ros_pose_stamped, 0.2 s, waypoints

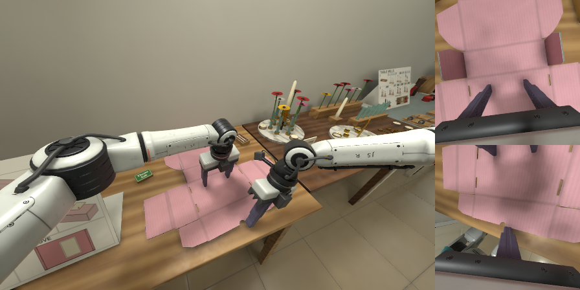R 343 -149 23, -12 35 -93, 25 -89 -37, 0. L 531 -69 17, 18 5 -98, 28 -96 0, 90. Camera 152 -13 490, 78 -12 -62, -16 -99 0
right_pose: {position: {x: 0.3431, y: -0.1489, z: 0.0228}, orientation: {x: -0.972, y: -0.138, z: 0.035, w: 0.186}}
right_gripper: {position: 0.0000}
left_pose: {position: {x: 0.5309, y: -0.0688, z: 0.0167}, orientation: {x: -0.986, y: -0.139, z: -0.095, w: 0.013}}
left_gripper: {position: 0.0898}

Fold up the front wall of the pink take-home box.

right_pose: {position: {x: 0.3534, y: -0.1471, z: 0.0385}, orientation: {x: -0.972, y: -0.137, z: 0.026, w: 0.187}}
left_pose: {position: {x: 0.5279, y: -0.0693, z: 0.0028}, orientation: {x: -0.986, y: -0.139, z: -0.088, w: 0.012}}
left_gripper: {position: 0.0899}
